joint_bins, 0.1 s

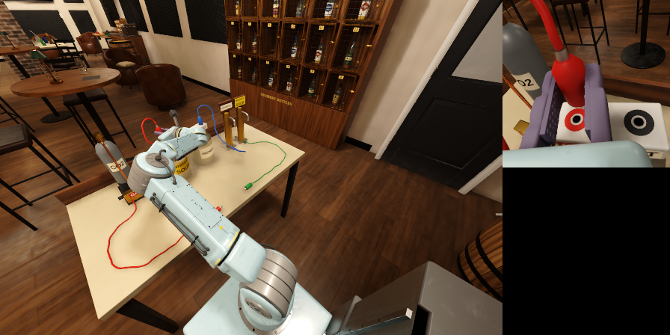R joints -15 66 -66 83 123 99 42, 805 -102 1053, 91 41 -1, 41 -91 0, 21. Torso joints 473. Base. Camera -1 124 1468, 52 -54 -67, -72 -70 0

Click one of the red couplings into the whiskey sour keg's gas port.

128 128 128 128 128 128 128 0 128 128 128 128
